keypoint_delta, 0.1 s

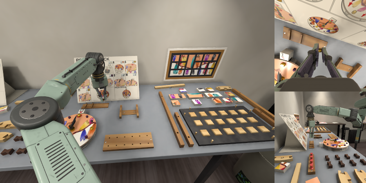R -215 428 569, 0 100 0, 91 0 41, 9. Base. Camera 1363, 0 55 83, 100 0 0

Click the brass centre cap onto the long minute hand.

R492461482508500503492500497 B500500500
